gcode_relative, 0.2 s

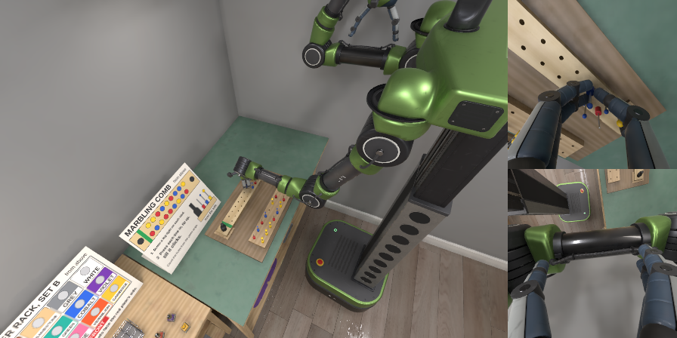R 260 -219 1526, 0 0 -100, 100 0 0, 126, tips 0 -75 146, 12 74 147, -12 74 147. L 627 184 864, 0 1 -100, 72 -70 0, 2, tips 0 11 145, 12 -8 146, -12 -9 146. Base. Camera 77 759 1898, 42 -50 -76, -83 -55 -9

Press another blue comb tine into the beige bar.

T2 G91 G1 X0.0 Y-0.2 Z-2.1 A0.0 B0.0 C0.0 S0.0
